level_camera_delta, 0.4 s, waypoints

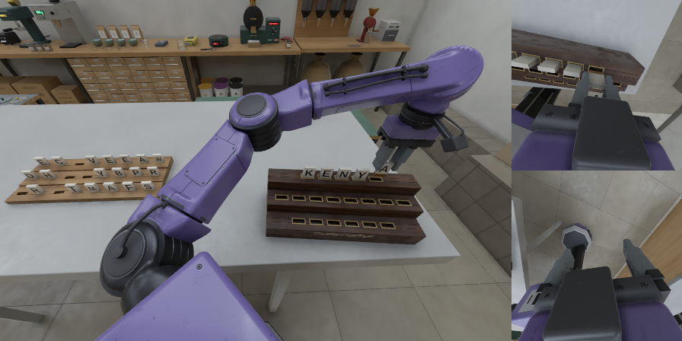R 636 172 -180, 0 100 0, 58 0 -82, 94. L 328 333 345, 0 100 0, 100 0 -5, 29. Base. Head 45 46. Camera 1558, 0 72 69, 100 0 0

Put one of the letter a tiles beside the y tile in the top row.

R500500500 L499511500500500500485 B500500500 E499500
